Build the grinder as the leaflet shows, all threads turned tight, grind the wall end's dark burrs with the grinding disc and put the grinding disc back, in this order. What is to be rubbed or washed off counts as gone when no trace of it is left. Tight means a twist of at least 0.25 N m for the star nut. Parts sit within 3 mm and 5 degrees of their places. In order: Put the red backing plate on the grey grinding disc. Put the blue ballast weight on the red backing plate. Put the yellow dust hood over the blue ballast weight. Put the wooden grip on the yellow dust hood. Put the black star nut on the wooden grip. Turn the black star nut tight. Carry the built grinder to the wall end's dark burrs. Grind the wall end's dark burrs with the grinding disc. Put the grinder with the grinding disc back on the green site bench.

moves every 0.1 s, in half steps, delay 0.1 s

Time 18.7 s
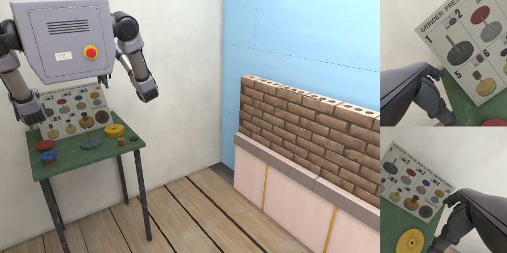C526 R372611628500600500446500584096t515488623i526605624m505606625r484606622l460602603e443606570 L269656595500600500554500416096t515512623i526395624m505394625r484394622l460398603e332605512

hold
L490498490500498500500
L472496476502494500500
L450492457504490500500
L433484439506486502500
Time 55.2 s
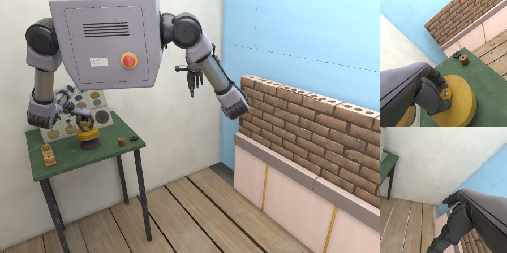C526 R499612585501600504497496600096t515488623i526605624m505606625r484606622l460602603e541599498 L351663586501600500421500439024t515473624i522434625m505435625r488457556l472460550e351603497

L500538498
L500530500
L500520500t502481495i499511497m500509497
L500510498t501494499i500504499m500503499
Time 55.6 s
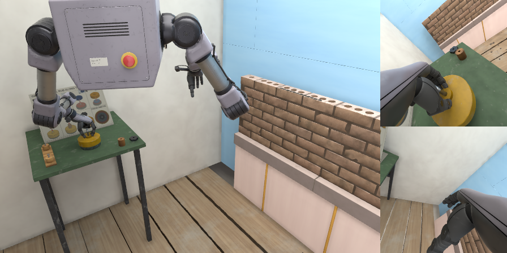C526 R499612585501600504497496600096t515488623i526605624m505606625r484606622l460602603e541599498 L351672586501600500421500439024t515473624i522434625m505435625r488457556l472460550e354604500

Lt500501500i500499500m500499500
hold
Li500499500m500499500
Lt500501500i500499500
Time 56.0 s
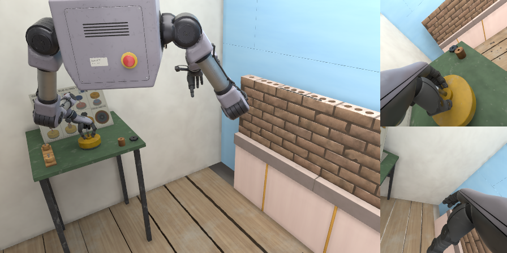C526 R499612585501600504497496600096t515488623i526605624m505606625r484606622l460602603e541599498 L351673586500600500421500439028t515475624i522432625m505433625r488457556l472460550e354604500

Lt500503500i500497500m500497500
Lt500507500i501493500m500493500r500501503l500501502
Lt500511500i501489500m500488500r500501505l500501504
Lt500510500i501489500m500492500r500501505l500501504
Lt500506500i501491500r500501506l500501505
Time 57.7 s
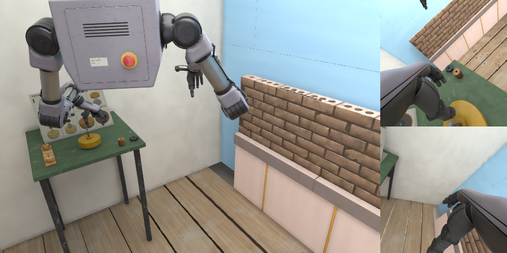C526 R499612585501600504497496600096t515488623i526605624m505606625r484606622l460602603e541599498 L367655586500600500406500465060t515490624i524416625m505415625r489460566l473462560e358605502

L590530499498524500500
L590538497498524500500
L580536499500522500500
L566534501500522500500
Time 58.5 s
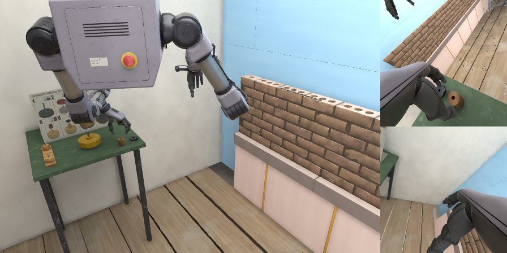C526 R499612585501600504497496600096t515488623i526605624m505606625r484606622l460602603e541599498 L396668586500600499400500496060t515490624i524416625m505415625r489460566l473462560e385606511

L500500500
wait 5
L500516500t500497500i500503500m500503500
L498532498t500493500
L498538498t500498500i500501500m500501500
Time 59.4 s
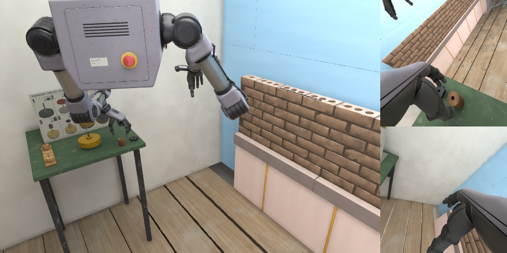C526 R499612585501600504497496600096t515488623i526605624m505606625r484606622l460602603e541599498 L396670586500600500400500496059t515490624i524416625m505416625r489460566l473462560e386606512

L500538500t500498500i500503500m500503500
L500536500t500494500i500504500m500504500l500500499
L500528500t501483498i499509499m500508498r500500497l500500497
L500514500t500501500i500501500m500501500r500500501l500501500
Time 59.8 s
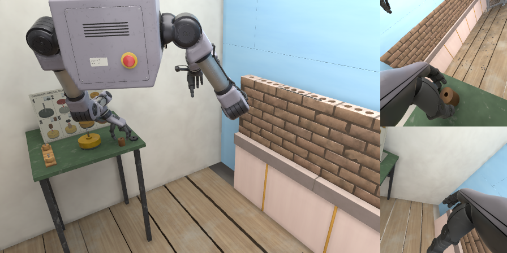C526 R499612585501600504497496600096t515488623i526605624m505606625r484606622l460602603e541599498 L396678586500600499400500496051t515485624i524420625m505419625r489460566l473462559e385605514

L500504500t500505500r500500501l500500501
Ll500500502
Lt500499500i500502500m500502500
Lt500495500i500505500m500505500
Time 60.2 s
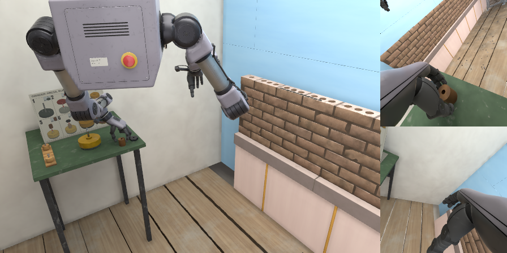C526 R499612585501600504497496600096t515488623i526605624m505606625r484606622l460602603e541599498 L396680586500600500400500496048t515484624i523421625m505421625r489460566l473462559e385605515

hold
Lt500496500i500505500m500505500
Lt500497500i500505500m500505500
Lt500497500i500505500m500505500
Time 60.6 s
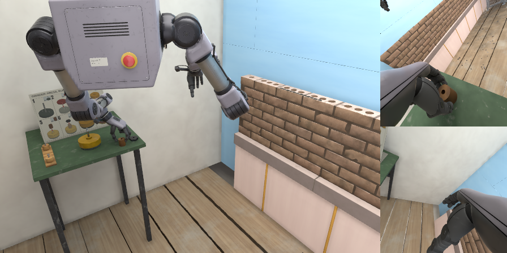C526 R499612585501600504497496600096t515488623i526605624m505606625r484606622l460602603e541599498 L396680586500600500400500496039t515480624i523426625m505426625r489460566l473462560e385605514

Lt500497500i500505500m500505500
Lt500501500i500502500m500505500
Lt500492499i500504499m500503499r500500499l500500499
Lt501481496i499508498m500507497r500500497l500500497
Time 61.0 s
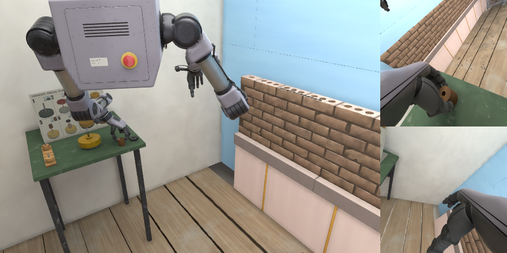C526 R499612585501600504497496600096t515488623i526605624m505606625r484606622l460602603e541599498 L396680586500600500400500496033t515479624i522431626m505431626r489460566l473462560e385605514

L500496500t502473492i499511497m500510496
L500482500500498500500i499511497r500500497
L500464500500496500500t503474492i499513496m500513495r500500497l500500498
L496442500500494500500i499514496l500500498
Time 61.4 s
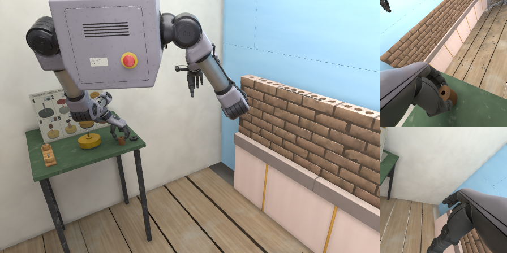C526 R499612585501600504497496600096t515488623i526605624m505606625r484606622l460602603e541599498 L396676586500600500400500495030t515476624i522431625m505431625r489460562l473462556e385606512

L486428500500490500500r500500497l500500498
L456430502500488500500r500499497l500500498
L426438503500488500500
L408444503500488500500m500513496r500499497l500499498
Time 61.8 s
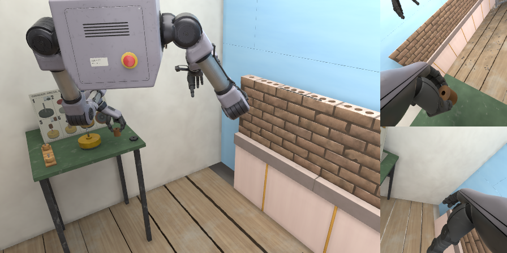C526 R499612585501600504497496600096t515488623i526605624m505606625r484606622l460602603e541599498 L390662586500600500401500488030t515476624i522431625m505431625r489460559l473462554e382607508

L408450503498488500500
L404450503498488500500
L404454503500488500500r500499499l500499498
L408470503500488498500
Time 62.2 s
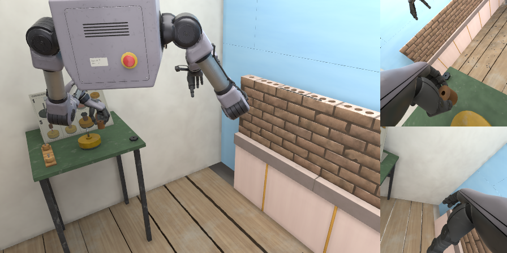C526 R498612585501600504497496600096t515488623i526605624m505606625r484606622l460602603e541599498 L366650586499600500403499477030t515476624i522431625m505431625r488459556l473461552e359604506

L418486503500488498500
L434494501500490500500
L452500501500494500500
L478502500
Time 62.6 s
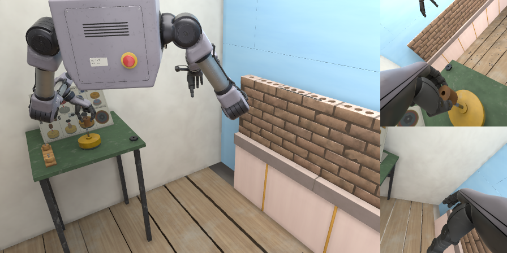C526 R498612585501600504497496600096t515488623i526605624m505606625r484606622l460602603e541599498 L352648586500600500404500471030t515476624i522431625m505431625r488458556l472461551e349600505

L494500500
hold
hold
hold
hold
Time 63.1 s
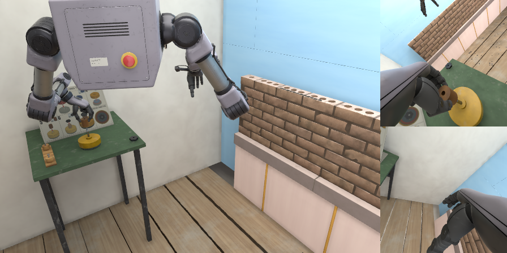C526 R499612585501600504497496600096t515488623i526605624m505606625r484606622l460602603e541599498 L351648586500600500404500471030t515476624i522431625m505431625r488458556l472461551e347599505

L502502500
hold
L502500500
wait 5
L500508500
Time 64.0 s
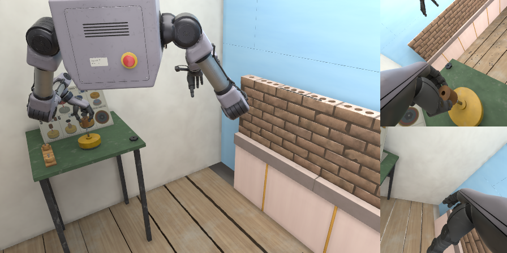C526 R499612585501600504497496600096t515488623i526605624m505606625r484606622l460602603e541599498 L351648586500600500404500471030t515476624i522431625m505431625r488458556l472461551e347599505

L500516498502498500500
L500518498
L498516498
L500518500
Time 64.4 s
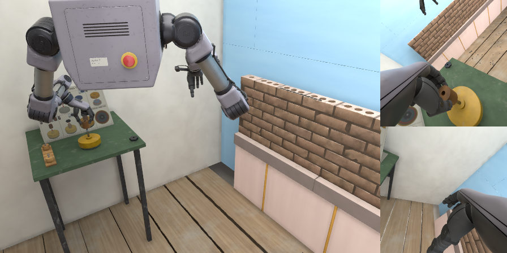C526 R499612585501600504497496600096t515488623i526605624m505606625r484606622l460602603e541599498 L351651586500600501405501470030t515476624i522431625m505431625r488458556l472461551e348600504

L500522500t504475492i499513497m500513495r500499500l500499500
L500534500
L500544500
L500542500
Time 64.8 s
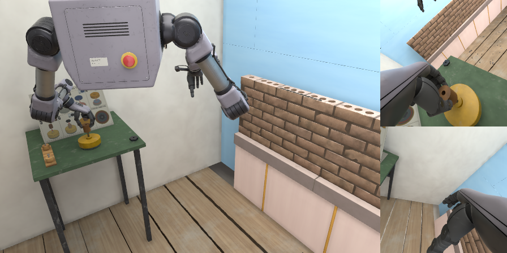C526 R499612585501600504497496600096t515488623i526605624m505606625r484606622l460602603e541599498 L351658586500600501405501470030t516476624i522431625m505431625r488457556l472460551e349600505

L500534500
L500526498
L500518498t502481495i499511497m500510496
L500510498t501494499i500504499m500504499
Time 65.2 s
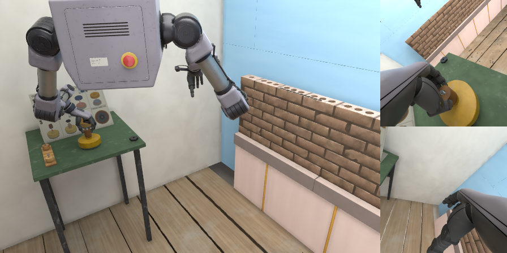C526 R499612585501600504497496600096t515488623i526605624m505606625r484606622l460602603e541599498 L351665586500600501405501470030t516476624i522431625m505431625r488457556l472460551e352601507

Lt500501500i500499500m500499500
hold
Li500499500m500499500
Lt501500500i500499500
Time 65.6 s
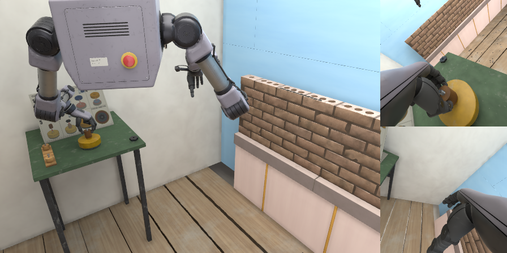C526 R499612585501600504497496600096t515488623i526605624m505606625r484606622l460602603e541599498 L351666586500600501405501470033t516478624i523430626m505429626r488457556l472460551e352601508

Lt500503500i500497500m500498500
Lt500507500i501493500m500494500r500501503l500501502
Lt499510500i501491500m500489499r500501505l500501504
Lt499507500m500492500r500501505l500501504
Lm500496500r500501505l500501505
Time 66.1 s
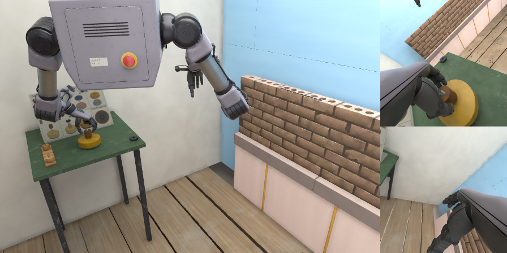C526 R499612585501600504497496600096t515488623i526605624m505606625r484606622l460602603e541599498 L351666586500600501405500470049t515485624i523422626m505421625r488458560l472461554e352601507

Lr500501505l500501504
L500496502i500499500r500501504l500501504
L500482502t500504500i500496500m500496500
L504464500500502500500t500507500i501492500m500493500r500501501
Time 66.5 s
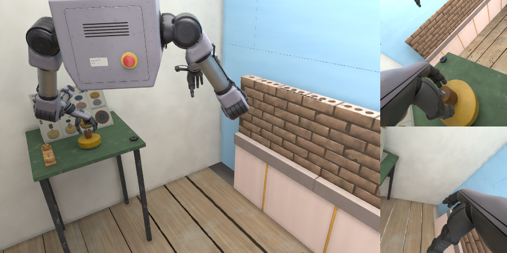C526 R499612585501600504497496600096t515488623i526605624m505606625r484606622l460602603e541599498 L351665586500600501405501470053t515488624i524419626m505419625r489459565l473462559e352601508

L518450502m500493500
L536446506498502500500
L566468513498504500500
L592494519498504500500
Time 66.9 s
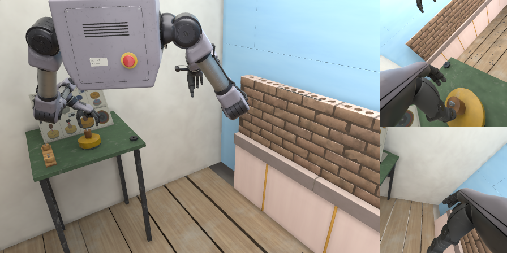C526 R498612585501600504497496600096t515488623i526605624m505606625r484606622l460602603e541599498 L359654588500600500404500472067t515494624i524412626m505412625r489460566l473462559e355602506

L606512521498504500500
L602522521500504500500
L596530519
L596534517500504500500
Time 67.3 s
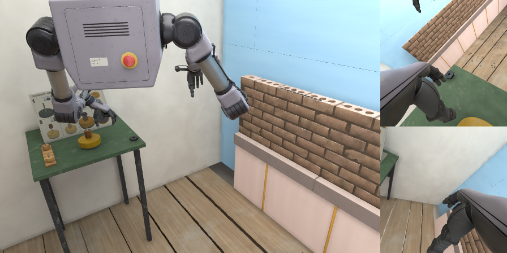C526 R499612585501600504497496600096t515488623i526605624m505606625r484606622l460602603e541599498 L379658592500600500403500474067t515494624i524412626m505412625r489460566l473462559e369605510

L598536517
L596538519502504500500
L590536517502504500500
L580534515
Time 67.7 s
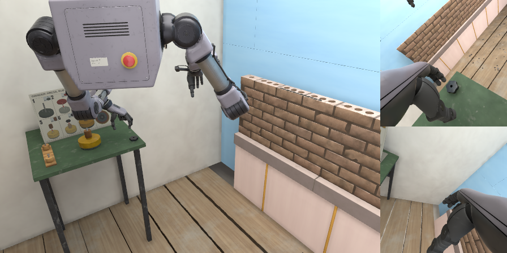C526 R499612585501600504497496600096t515488623i526605624m505606625r484606622l460602603e541599498 L402667596500600500403500477067t515494624i524412626m505412625r489460566l473462559e389604517

L560530513500502500500
L534526506
L514514502
hold
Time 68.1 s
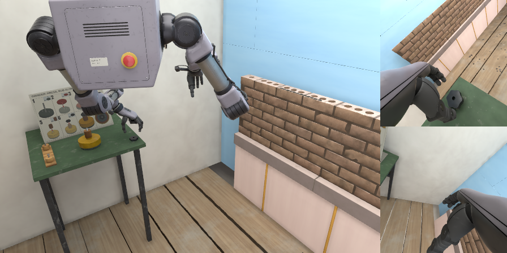C526 R499612585501600504497496600096t515488623i526605624m505606625r484606622l460602603e541599498 L411672598500600500402500478067t515494624i524412626m505412625r489460566l473462559e395601520

L500500500
hold
L500500500
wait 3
L500516498t500498500
L498532498t500492500i500503500m500503500
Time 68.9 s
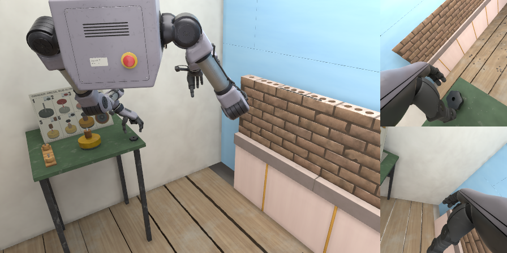C526 R499612585501600504497496600096t515488623i526605624m505606625r484606622l460602603e541599498 L411672598500600500402500478067t515494624i524412626m505412625r489460566l473462559e395601520

L498538498t500497500i500501500m500501500
L500536500i500504500m500504500
L502534500t501489499i500506500m500506499r500500499l500500499
L500526500t500501500i500502500m500502500r500500501l500501500
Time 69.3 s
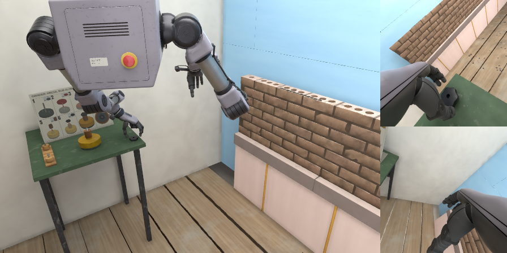C526 R499612585501600504497496600096t515488623i526605624m505606625r484606622l460602603e541599498 L411680598500600500402500478061t515490624i524414626m505413625r489460566l473462559e394600523

L498514500
Lr500500501l500500501
hold
Lt500498500i500501500m500502500
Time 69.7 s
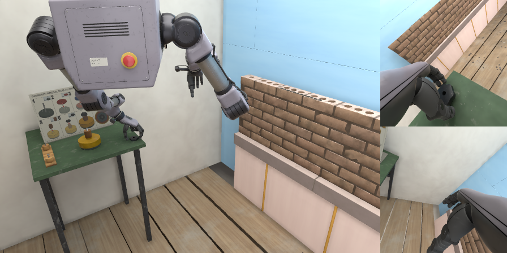C526 R499612585501600504497496600096t515488623i526605624m505606625r484606622l460602603e541599498 L411684598500600500402500478060t515491624i524416626m505416625r489460567l473462560e393598525

Lt500494500i500505500m500505500
Lm500505500
Lt500495500i500505500m500505500
Lt500496500i500505500m500505500
Lt500496500i500505500m500505500
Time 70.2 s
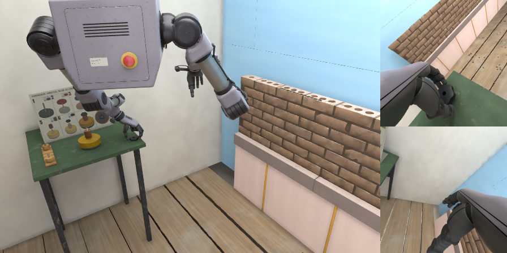C526 R499612585501600504497496600096t515488623i526605624m505606625r484606622l460602603e541599498 L411684598500600500402500478049t515485624i523421626m505421625r489460567l473462560e393598525

Lt500496500i499505500m500502500
Lt500499500i500501500
Lt501483497i499508498m500508497r500500498l500500498
Lt503467491i499516497m500516495r500500497
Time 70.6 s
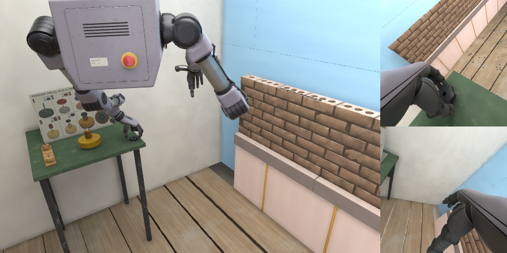C526 R499612585501600504497496600096t515488623i526605624m505606625r484606622l460602603e541599498 L411684598500600500402500478045t515484625i523424626m505423626r489460566l473462560e393598525

L500498500t505457484i498521494m500521492r500500497l500500497
L500484500r500500497
L500466500t505458484i498523494m500523492r500500497l500500498
L498446500500494500500r500500497l500500498
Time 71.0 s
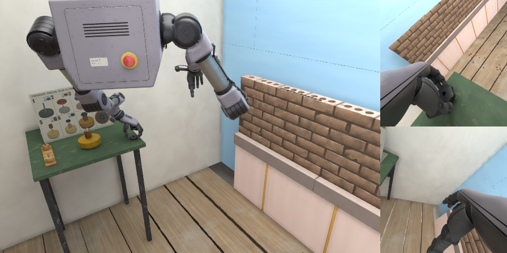C526 R499612585501600504497496600096t515488623i526605624m505606625r484606622l460602603e541599498 L411681598500600500402500478041t515481624i523425625m505424625r489460563l473462557e394599524

L490434498500488500500r500500497l500500498
L464438494500480500500
L436450489500472500500t505458484r500499497l500499498
L416456485500468500500
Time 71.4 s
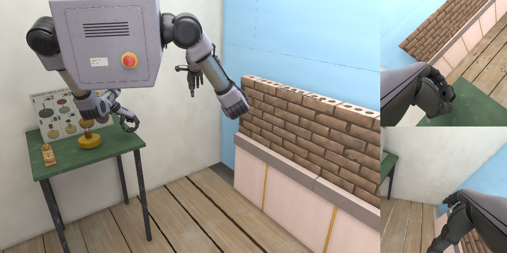C526 R499612585501600504497496600096t515488623i526605624m505606625r484606622l460602603e541599498 L404667596500600501407500464041t515481624i523425625m505425625r489460559l473462554e392605512

L412464483498466500500
L410466485498464500500r500499498l500499498
L410468485500466500500
L410468485500466500500
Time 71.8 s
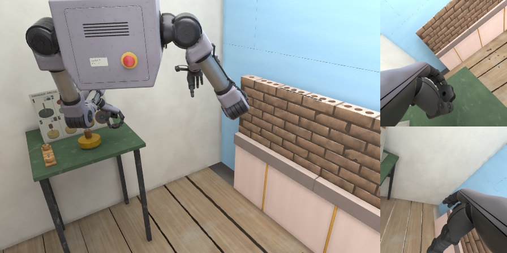C526 R499612585501600504497496600096t515488623i526605624m505606625r484606622l460602603e541599498 L387660593500600500417500444041t515481624i523426625m505425625r488459557l472461552e382609505

L408468483500466500500r500498499l500499499
L412470485500466500500
L412476485500466500500
L416486485500470500500
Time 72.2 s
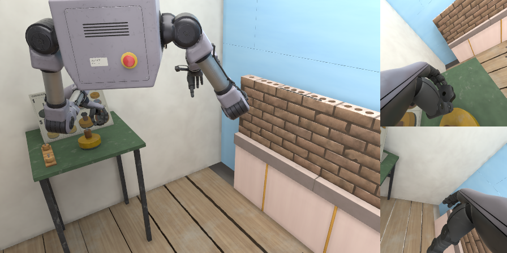C526 R499612585501600504497496600096t515488623i526605624m505606625r484606622l460602603e541599498 L365652589500600500438500422041t515481624i523426625m505425625r488457555l472460551e362608493

L426496485500474500500
L444500489500480500500
L462502494500484500500
L480502498500476502500
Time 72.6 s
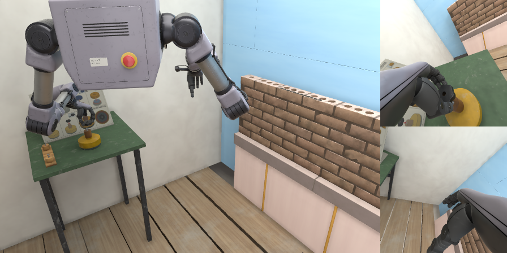C526 R499612585501600504497496600096t515488623i526605624m505606625r484606622l460602603e541599498 L352652587500600500450500413041t515481624i523426625m505425625r488457555l472460551e353606488

L496502498500462502500
L502502498500432500500
L502500500500406500500
L504500500500394502500
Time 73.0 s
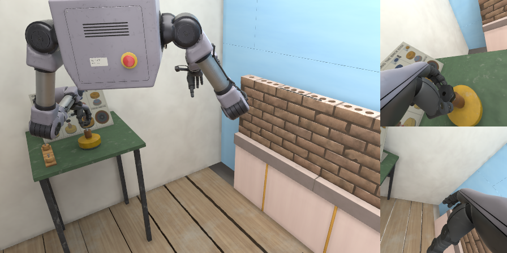C526 R498612585501600504497496600096t515488623i526605624m505606625r484606622l460602603e541599498 L351652586501600499488499401041t515481624i523426625m505425625r488457555l472460551e358608484

L504500502500390502500
L502500502500390502500
L502498502500392504500
L502498502500392504500
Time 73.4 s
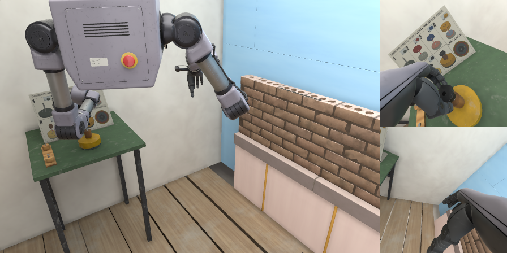C526 R499612585501600504497496600096t515488623i526605624m505606625r484606622l460602603e541599498 L351652586502600500565499424041t515481624i523426625m505425625r488457555l472460551e380612487

L502500502498392502500
L502498502498390502500
L502498502498392502500
L502498500498392502500
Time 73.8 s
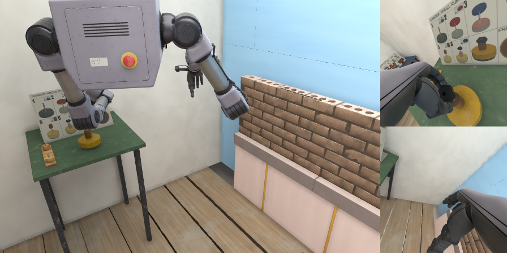C526 R499612585501600504497496600096t515488623i526605624m505606625r484606622l460602603e541599498 L351652587501600501600499506041t515481624i523426625m505425625r488457555l472460551e391608507

L500498500498396502500
L500496502498420500500
L500496500498448500500
L502498498498476500500
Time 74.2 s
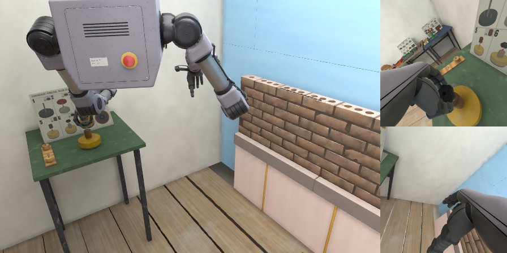C526 R498612585501600504497496600096t515488623i526605624m505606625r484606622l460602603e541599498 L351652587500600501580500560041t515481624i523426625m505425625r488457555l472460551e389602520

hold
L500500500
L500500502498500498500
hold
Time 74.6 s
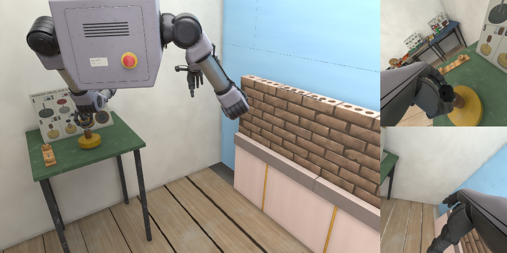C526 R499612585501600504497496600096t515488623i526605624m505606625r484606622l460602603e541599498 L351652586500600500576500564041t515481624i523426625m505425625r488457555l472460551e388600523

L500500500500500500500
hold
hold
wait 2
L500506502
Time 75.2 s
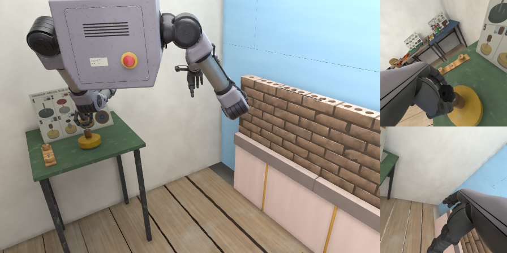C526 R499612585501600504497496600096t515488623i526605624m505606625r484606622l460602603e541599498 L351652586500600500576500565041t515481624i523426625m505425625r488457555l472460551e388600523

L500512504
L500514504
L498514502
L498514500
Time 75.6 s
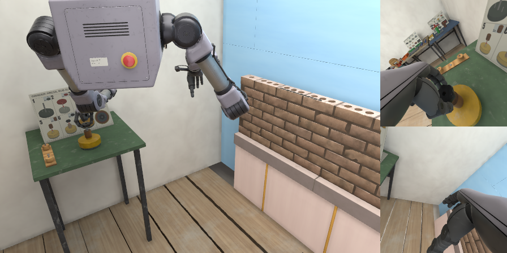C526 R499612585501600504497496600096t515488623i526605624m505606625r484606622l460602603e541599498 L351654587500600500576500565041t515481624i523426625m505425625r488457555l472460551e388599524

L500514500
L500512500
L500512500500502500500t505457483m500522493
L500510500500516500500
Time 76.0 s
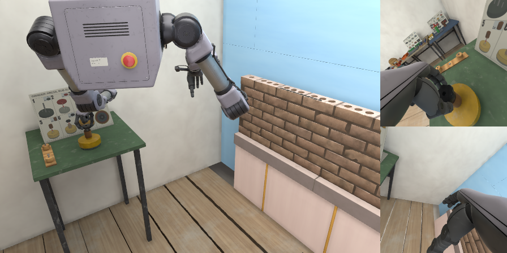C526 R499612585501600504497496600096t515488623i526605624m505606625r484606622l460602603e541599498 L351657587500600500576500565041t515481624i523426625m505425625r488457555l472460551e388599525

L502510500500536500500
L502510500500564500500
L504510498500590500500
L504510498500602500500
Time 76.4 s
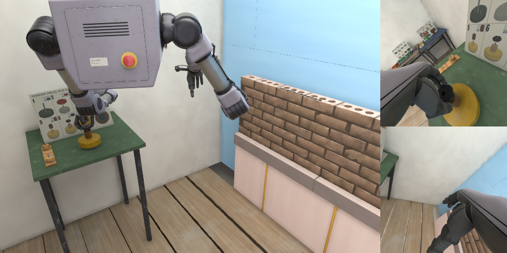C526 R498612585501600504497496600096t515488623i526605624m505606625r484606622l460602603e541599498 L351658587500600500591500542041t513481624i523426625m505424625r488457555l472460551e390603518

L504510498500602500500
L504510496500604500500
L504510496502606498500
L502510496502604498500t508458484
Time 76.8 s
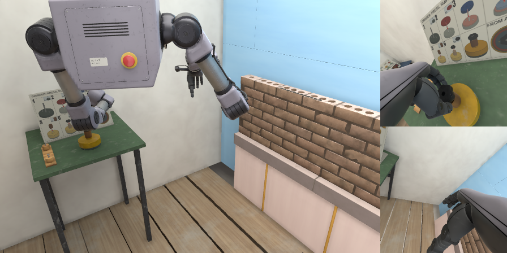C526 R498612585501600504497496600096t515488623i526605624m505606625r484606622l460602603e541599498 L351658587500600499594500467041t513481624i523426625m505424625r488457555l472460551e390610499

L502510496500602500500
L502510496500602500500
L502510496500604498500
L502510496500606498500
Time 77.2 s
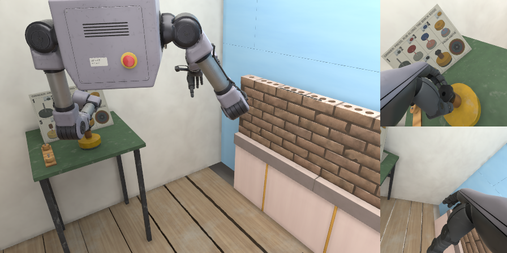C526 R498612585501600504497496600096t515488623i526605624m505606625r484606622l460602603e541599498 L351658587499600500534500406041t515481624i523426625m505425625r488457555l472460551e373612484

L504510496500602498500
L502510496500602498500
L502510496498602496500
L502510496498602496500
